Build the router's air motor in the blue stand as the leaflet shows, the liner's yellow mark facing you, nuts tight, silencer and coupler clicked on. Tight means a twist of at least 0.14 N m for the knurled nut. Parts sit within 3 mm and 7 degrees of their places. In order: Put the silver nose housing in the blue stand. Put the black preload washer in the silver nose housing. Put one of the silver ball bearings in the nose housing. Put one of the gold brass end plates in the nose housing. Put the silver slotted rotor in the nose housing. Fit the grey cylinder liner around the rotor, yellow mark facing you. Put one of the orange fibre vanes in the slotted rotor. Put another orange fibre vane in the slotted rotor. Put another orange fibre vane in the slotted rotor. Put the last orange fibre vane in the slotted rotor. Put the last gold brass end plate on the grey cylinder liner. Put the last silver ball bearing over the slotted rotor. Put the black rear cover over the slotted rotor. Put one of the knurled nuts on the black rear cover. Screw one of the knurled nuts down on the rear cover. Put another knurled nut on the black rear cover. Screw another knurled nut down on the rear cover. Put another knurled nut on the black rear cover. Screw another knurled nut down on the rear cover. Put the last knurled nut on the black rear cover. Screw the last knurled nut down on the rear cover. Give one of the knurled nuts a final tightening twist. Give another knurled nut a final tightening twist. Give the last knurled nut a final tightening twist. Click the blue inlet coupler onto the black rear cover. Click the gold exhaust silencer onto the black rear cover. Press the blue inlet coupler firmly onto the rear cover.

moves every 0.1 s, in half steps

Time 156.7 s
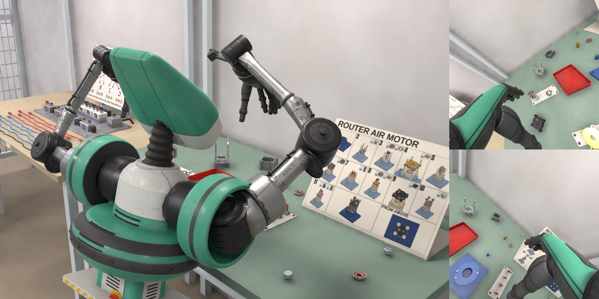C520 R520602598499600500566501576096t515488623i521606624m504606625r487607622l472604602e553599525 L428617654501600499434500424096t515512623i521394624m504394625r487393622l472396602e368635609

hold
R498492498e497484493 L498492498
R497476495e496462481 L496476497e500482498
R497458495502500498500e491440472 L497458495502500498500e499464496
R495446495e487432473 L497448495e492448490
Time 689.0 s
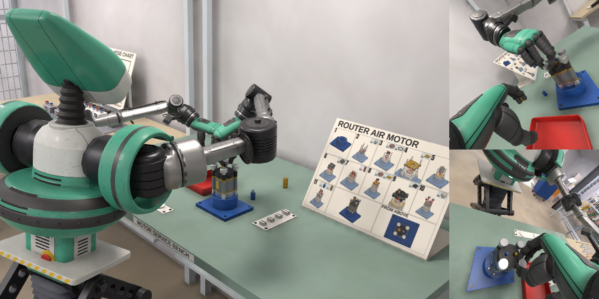C520 R500644616500600500402500481012t515533624i524559625m506560625r490540562l479540556e519603542 L494653647531594487414534537068t515495625i524412625m506412625r490460566l478461560e385622628

Rt504531486i497485494m500485493l501501498
Rt504529488i497486495m500486494r500501497l500500498
R498502500t504528489i497487495m500487494l500500498
R498506500t503526490m499487494r500501497l500500498
R498510500500526500500t503525491i498488496m500488495l500501498
R500512500500570500500t503524491m500489495r500501498e535500433
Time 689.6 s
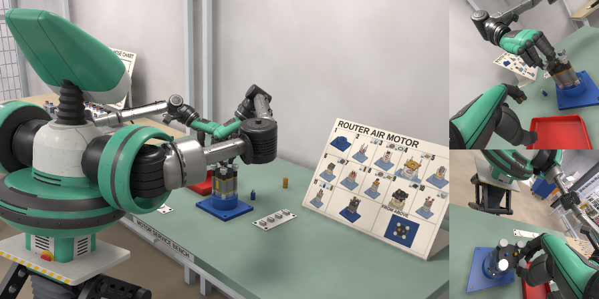C520 R500644616500600500401500489012t515532624i524559625m506560625r490541558l478541552e520604540 L493653647531594487414534537068t515495625i524412625m506412625r490460566l478461560e385622628

R500514498500600500500t503524491i498489496
R502514498500610500500t503523491i497490496r500501499l500501499
R502512500500610500500t504523492r500501499
R502512500500606500500e518480418
R502512500500602500500t506526490i498488496m500487494
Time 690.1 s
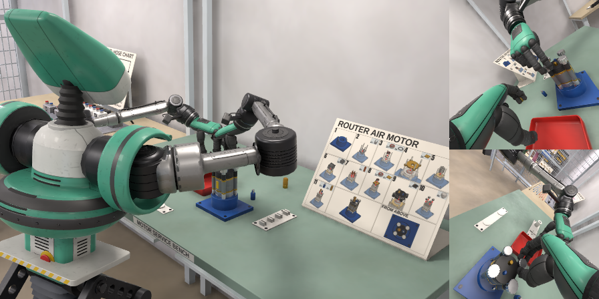C520 R500644616500600499435501576012t512533624i524558625m506561625r490543556l478542551e529601517 L493653647531594487414534537068t515495625i524412625m506412625r490460566l478461560e385622628

R502512500500596500500t507526490m500486494
R502512502502590498500t509526490
R504510503502562498500t511526490i497492496m499485493
Rt513525491i497493497
hold
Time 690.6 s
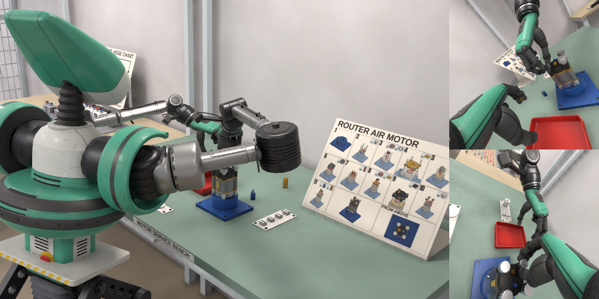C520 R499645616500600501491499600010t508533623i524556624m507562625r490543556l478542551e529596511 L493652647531594487414534537068t515495625i524412625m506412625r490460566l478461560e384622628

Rt515525491
Rt513521493i498494498m499487495
R506506499t505509498i499497499m500495498
R506504499t498500500i500500499m500501500
R506502499t498499500i500501500
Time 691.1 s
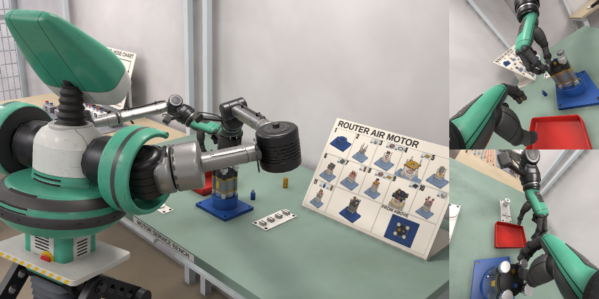C520 R499645616500600500491500600013t510532624i524556624m506563625r490543556l478542551e529596511 L493653647531594487414534537068t515495625i524412625m506412625r490460566l478461560e384622628

R504498499t499499499i500502500m500501500
R504496501t499498499i500503500m500502500
R504496501500500500500t500496500i500505500m500504500
R502494500500470500500t503493500i500509500m500505499r500497503l500500503
R500492498498432502500t505495501i500510501m500503500r500498506l501498505
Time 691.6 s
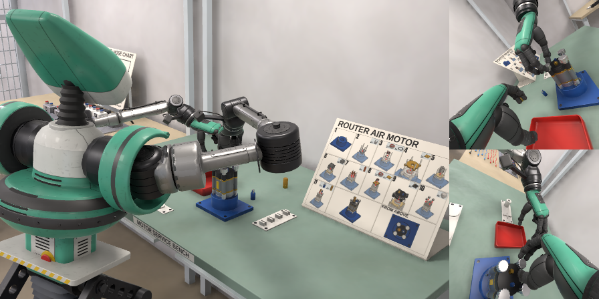C520 R500644616500600500482500598023t509527624i524563624m506567625r490542556l478542551e529597511 L493653647531594487414534537068t515495625i524412625m506412625r490460566l478461560e385622628

R502492500500410502500i499506501r500499505l501497506
R502500500500400502500t503500501r500500503l500499503
R500504500500412502500r500500502l500500502
R498502502502450502500r500500502l500500502
Rr500500502
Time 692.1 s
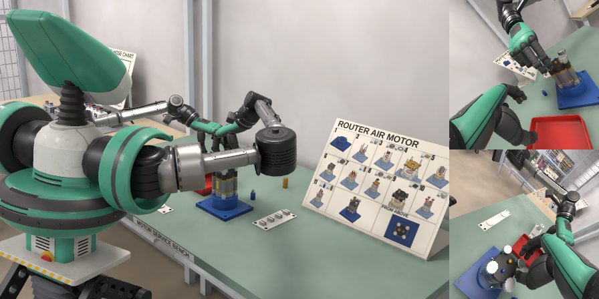C520 R500644616500600500421500561029t514525625i523569625m506569625r490540563l478540557e528603521 L494653648531594487414534537068t515495625i524412625m506412625r490460566l478461560e384622628

Rr500500502
Rr500500502l500500501
Rr500500502
Rt501500500
R500500500l501499501
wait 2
R500502500t500506500i500496500m500495500
